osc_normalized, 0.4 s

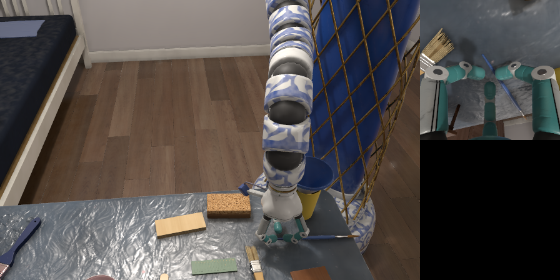R 703 182 13, 3 9 -100, -95 32 0, 18, tips 0 -17 133, 15 9 133, -15 8 133. Camera 1243 419 732, -61 -51 -60, -64 77 0

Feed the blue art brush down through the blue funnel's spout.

[-0.004, 0.001, -0.031, -0.019, 0.003, -0.013, 0.75, 0.000, 0.000, 0.000, 0.000, 0.000, 0.000, 0.000, 0.000, 0.000]
